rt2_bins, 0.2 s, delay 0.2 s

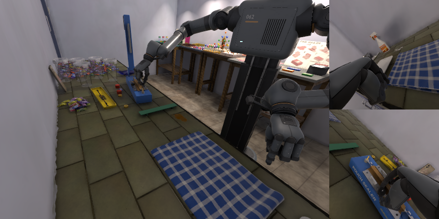R 475 -483 69, 1 1 -100, 100 -6 1, 11, tips 11 27 122, 25 65 124, 6 44 65, -13 42 57. L 599 253 72, 31 15 -94, -85 -40 -34, 0, tips 24 -44 81, 24 -47 124, 6 -44 75, -13 -41 67. Base. Camera 1031 229 395, -64 -59 -50, -69 72 4

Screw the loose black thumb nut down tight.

0 139 125 139 125 128 121 219 129 126 128 128 129 128 128 128 130 128 127 130 128 128 128 128 128 128 255 128 128 128 128 128 128 128 128 128 128 128 128 128 128 128
